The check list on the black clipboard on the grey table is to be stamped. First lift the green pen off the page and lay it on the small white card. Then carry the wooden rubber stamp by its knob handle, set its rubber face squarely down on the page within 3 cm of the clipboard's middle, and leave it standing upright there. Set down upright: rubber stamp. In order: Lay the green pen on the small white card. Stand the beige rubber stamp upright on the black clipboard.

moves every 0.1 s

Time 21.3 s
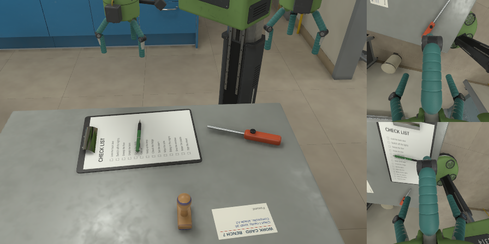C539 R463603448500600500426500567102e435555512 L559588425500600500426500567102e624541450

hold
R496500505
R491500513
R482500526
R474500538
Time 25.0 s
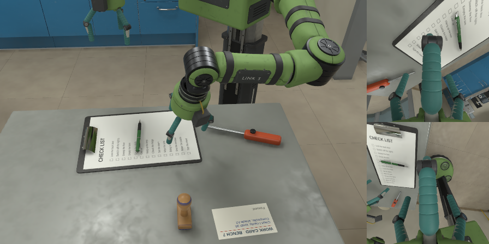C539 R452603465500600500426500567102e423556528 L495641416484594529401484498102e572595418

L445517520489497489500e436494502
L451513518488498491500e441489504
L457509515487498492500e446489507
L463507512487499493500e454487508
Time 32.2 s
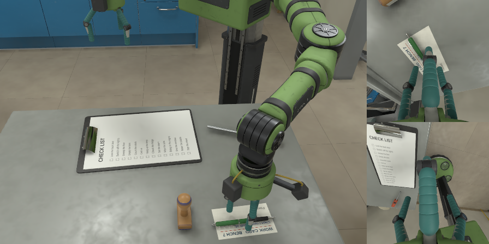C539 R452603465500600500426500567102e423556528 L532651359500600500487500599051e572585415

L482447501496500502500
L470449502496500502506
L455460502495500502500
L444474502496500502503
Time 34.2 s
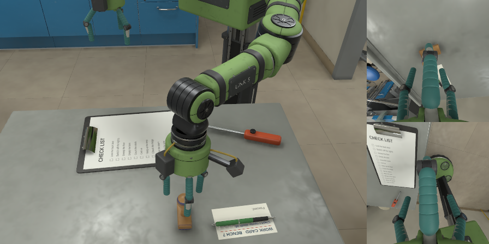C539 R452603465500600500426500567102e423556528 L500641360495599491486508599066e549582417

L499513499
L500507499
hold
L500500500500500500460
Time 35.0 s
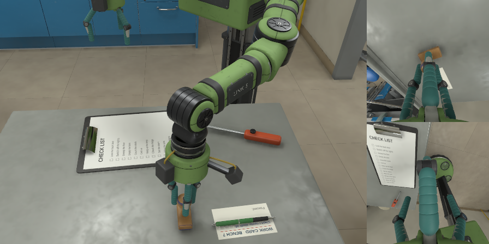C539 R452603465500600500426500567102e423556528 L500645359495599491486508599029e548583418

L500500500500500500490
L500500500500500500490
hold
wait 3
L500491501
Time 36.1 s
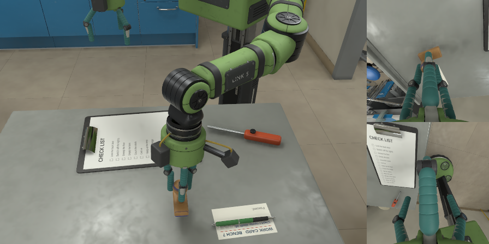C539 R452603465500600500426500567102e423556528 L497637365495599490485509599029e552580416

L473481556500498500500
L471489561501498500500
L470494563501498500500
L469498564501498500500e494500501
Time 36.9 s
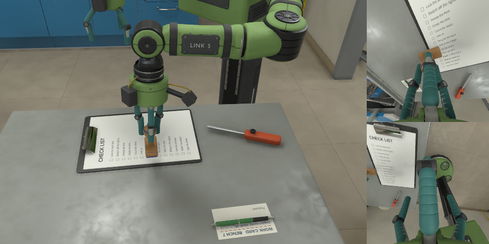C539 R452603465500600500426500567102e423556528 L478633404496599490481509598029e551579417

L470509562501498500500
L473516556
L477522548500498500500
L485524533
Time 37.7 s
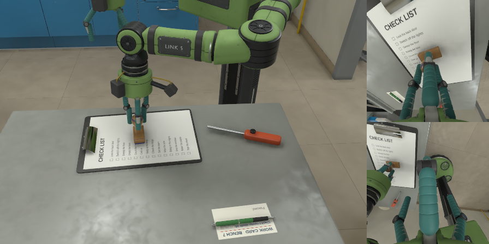C539 R452603465500600500426500567102e423556528 L468644425496599490478508597029e540586421

hold
hold
L500502500
hold
hold
L500500500
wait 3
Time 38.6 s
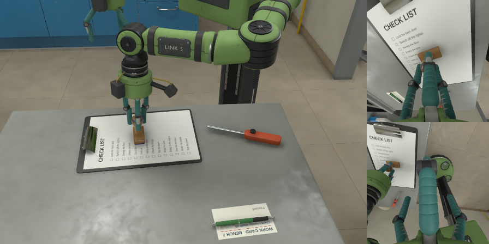C539 R452603465500600500426500567102e423556528 L468644425496599490478509597029e540586421

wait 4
L500500500500500500537
hold
hold
hold
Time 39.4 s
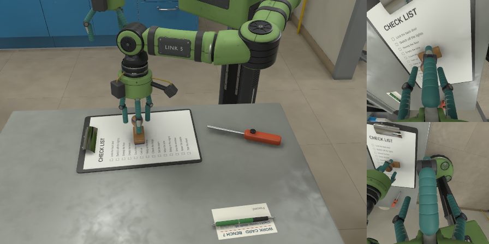C539 R452603465500600500426500567102e423556528 L468644425496599490478509597066e540586421

hold
hold
L500498500
L500490501
L501479503
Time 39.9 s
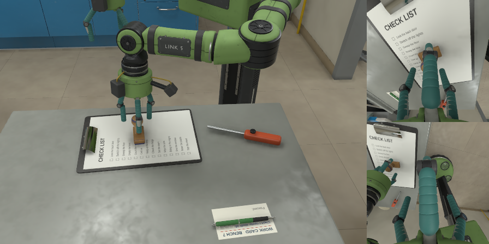C539 R452603465500600500426500567102e423556528 L469642425496599490478509597066e540586421

L502461504
L504448506
L510440511
L516443515
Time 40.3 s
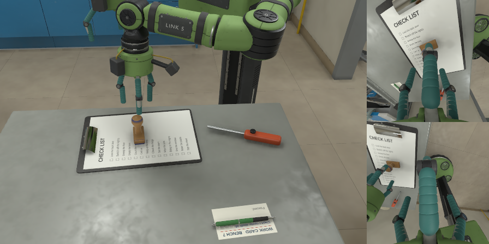C539 R452603465500600500426500567102e423556528 L470627427495599490478509597066e541580420

L520456516
L520470514
L515484510
hold
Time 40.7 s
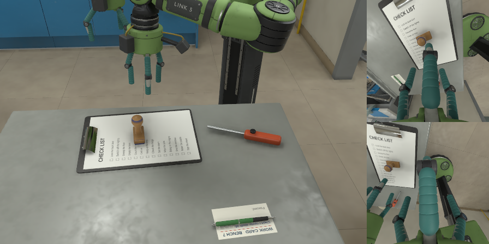C539 R452603465500600500426500567102e423556528 L476617431495599490478509597066e544575418

hold
hold
hold
hold
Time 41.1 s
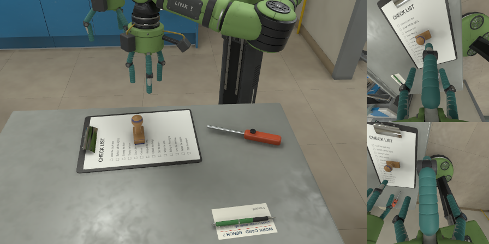C539 R452603465500600500426500567102e423556528 L476617431496599490478509597066e545574418

hold
hold
hold
hold
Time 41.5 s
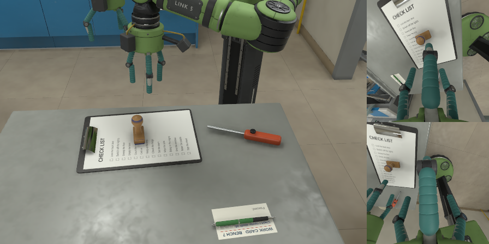C539 R452603465500600500426500567102e423556528 L476617431496599490478509597066e545574418

done
